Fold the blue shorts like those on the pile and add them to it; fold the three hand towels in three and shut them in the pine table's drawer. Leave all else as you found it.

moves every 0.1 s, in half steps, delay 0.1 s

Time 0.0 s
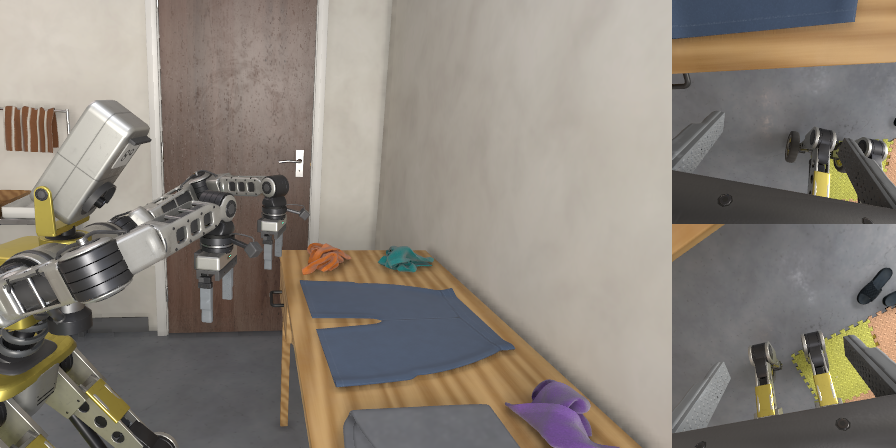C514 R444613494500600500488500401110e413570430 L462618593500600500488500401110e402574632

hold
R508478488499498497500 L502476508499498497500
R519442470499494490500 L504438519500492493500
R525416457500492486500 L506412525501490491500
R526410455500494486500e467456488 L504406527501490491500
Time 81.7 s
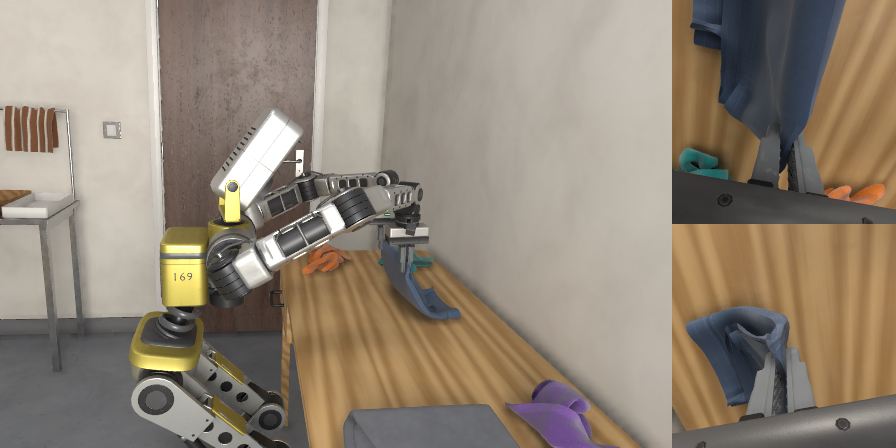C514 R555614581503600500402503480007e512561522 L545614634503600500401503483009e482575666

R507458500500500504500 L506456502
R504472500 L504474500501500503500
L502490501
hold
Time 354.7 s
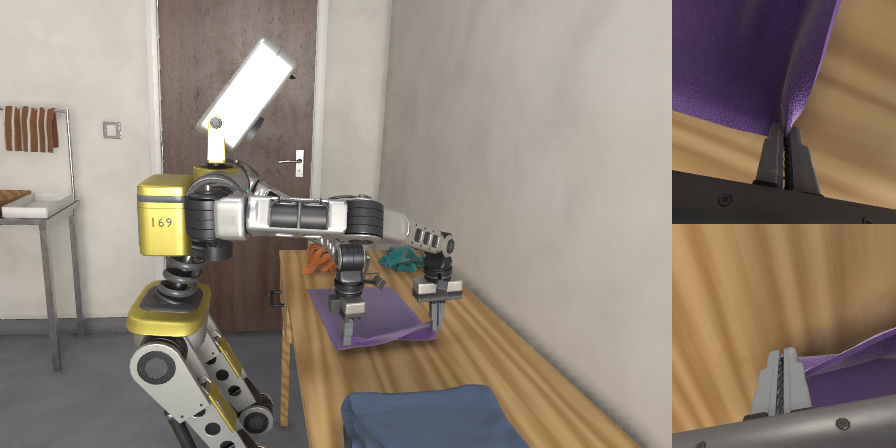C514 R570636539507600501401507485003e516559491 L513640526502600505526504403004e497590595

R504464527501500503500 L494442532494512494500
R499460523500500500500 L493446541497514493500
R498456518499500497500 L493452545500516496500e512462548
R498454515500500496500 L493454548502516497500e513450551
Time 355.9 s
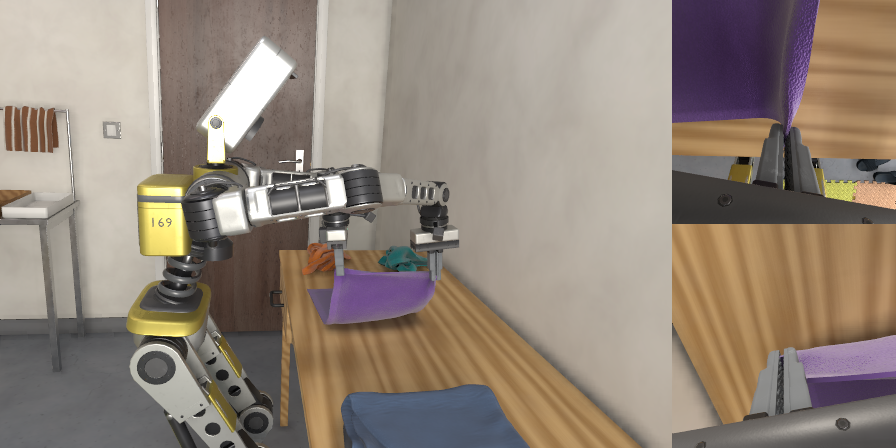C514 R568608550512599502402513485003e514544495 L509609555514599502492503400004e498563627

R492454502503500492500 L503454544506522494500e483446539
R490456496501500491500 L504456543506522494500e480450539
R490452496500502493500 L505454544506522494500
R489454498502500494500 L504454545506524494500
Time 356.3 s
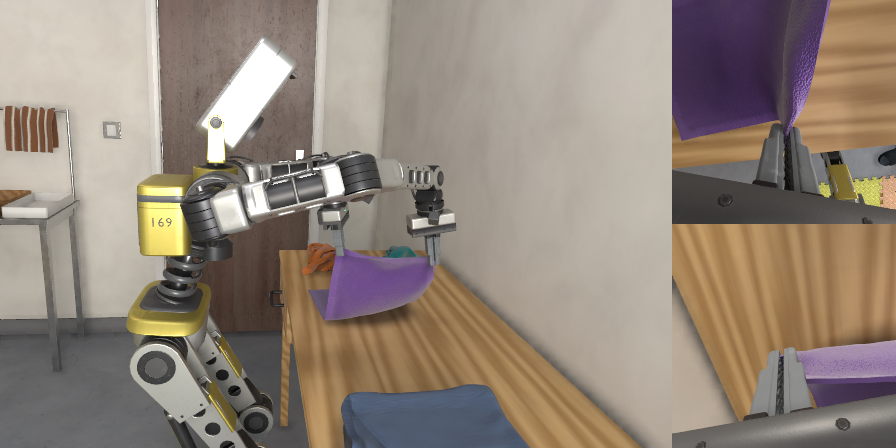C514 R567598550518598503403518485003e512537492 L509598565518598503477507403004e493554636

R489454498502500494500 L505456544507524493500e473466539
R489454498500500493500 L506456542507522493500e468456539
R489454498501500491500 L505454544506522494500e466464538
R490454496503500492500 L504454543506524494500
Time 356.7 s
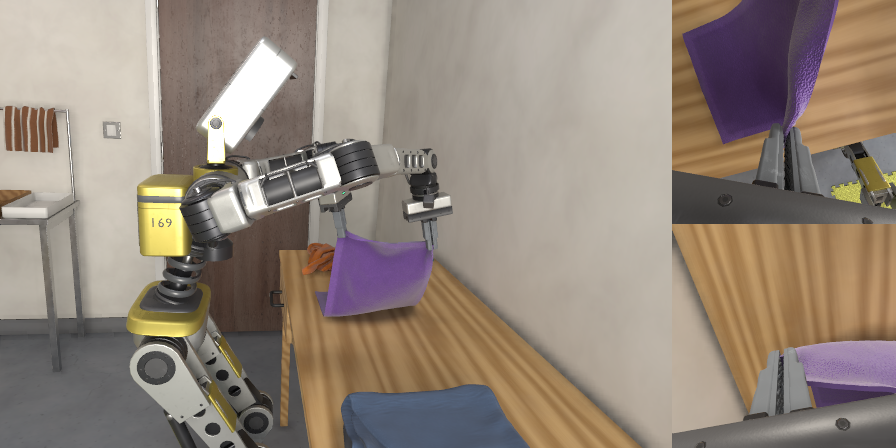C514 R564588550523597503404523485003e510531489 L510588575524597503461513409004e486546644

R489454495502500494500 L505454541509524494500
R481452488500500493500 L509452534510526492500
R472450480501500491500 L513450527512528493500e477468514
R468448475502500489500 L515448524514530492500e475460513
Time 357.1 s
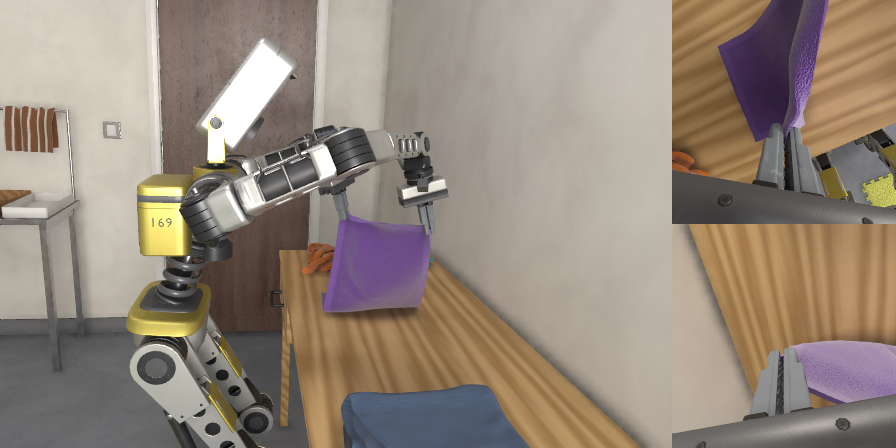C514 R561577548529596504405529485003e506524483 L512578583529596504445520419004e481542649

R467448474502500489500 L517448522514532492500e477466509
R467448477501500491500 L517450522513532491500e477472509
R467448477501500491500 L515448521513530491500e475468510
R467448474501500491500 L515448521513530491500e476472508
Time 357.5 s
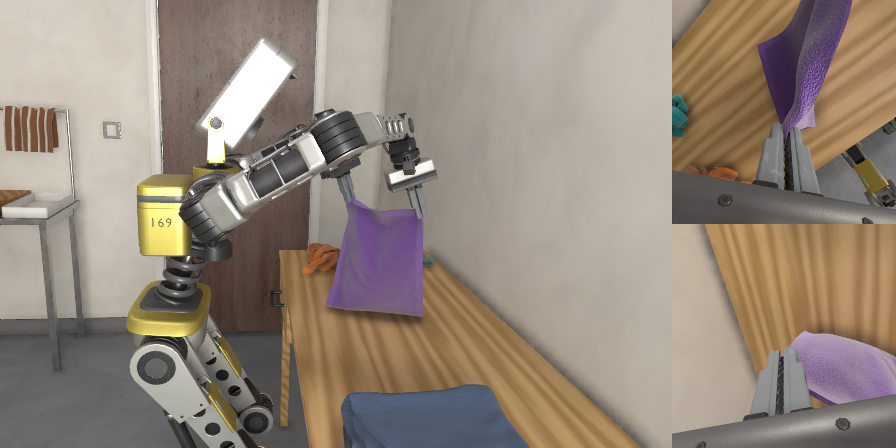C514 R554566543536593506408536486003e500518474 L515567588536593506430531436004e476535652

R467448474501500491500 L516448520514530492500
R465452477501500491500 L513452513514528492500
R459456479501500491500 L508456503514524492500e492476495
R456456479501500491500 L507458497514524492500e485466493
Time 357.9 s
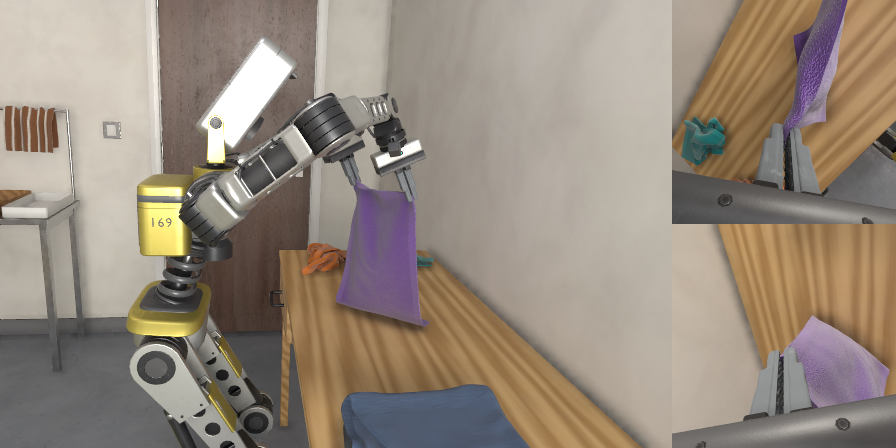C514 R546555537542591507411542486003e494513467 L518556591542591506420540455004e473530652

R456456479501502491500 L505456496514524492500e487470491
R456458479501500491500e463480472 L507456497513522491500e491478492
R458458480501500491500 L507458497513522491500e488476492
R456456479501500491500 L507458497513522491500e484470492
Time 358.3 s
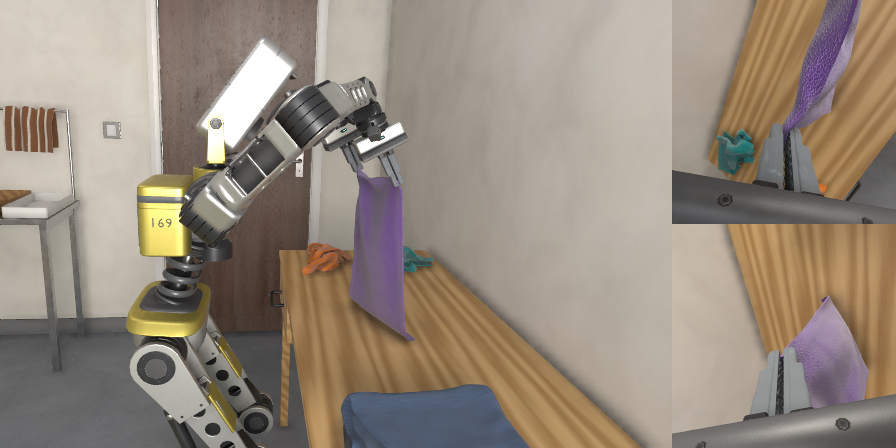C514 R537546533548587508414549486003e486509461 L519547591548587508417548473004e470524650

R460460481501500491500 L507460497512522493500e488476492
R474476488 L504474498508514495500e494488494
hold
R502500501500500500500
